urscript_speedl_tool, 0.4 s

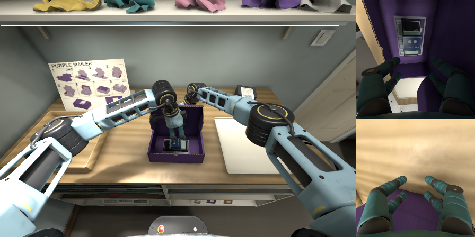R 6 549 462, -35 94 0, 94 35 1, 34, tips 18 -25 131, 19 26 131, -19 26 131, -19 -25 131. L 7 464 333, 23 97 7, 0 -7 100, 60, tips 18 39 132, 19 -38 131, -19 -38 131, -19 38 131. Base. Head 0 49. Camera 612, 0 75 66, 100 0 0

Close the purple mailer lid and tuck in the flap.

speedl(in_tool([0.005, 0.026, -0.010, 0.00, 0.00, 0.00]), a=5) # right
rq_move(177) # right
set_thumb([0.000, 0.000, 0.000]) # right
set_index([0.000, 0.000, 0.000]) # right
set_middle([0.000, 0.000, 0.000]) # right
set_ring([0.000, 0.000, 0.000]) # right
speedl(in_tool([-0.007, -0.084, -0.041, -0.08, -0.02, 0.06]), a=5) # left
rq_move(117) # left
set_thumb([0.000, 0.000, 0.000]) # left
set_index([0.000, 0.000, 0.000]) # left
set_middle([0.000, 0.000, 0.000]) # left
set_ring([0.000, 0.000, 0.000]) # left
set_base([0.000, 0.000, 0.000])
set_head([0.00, 0.00])
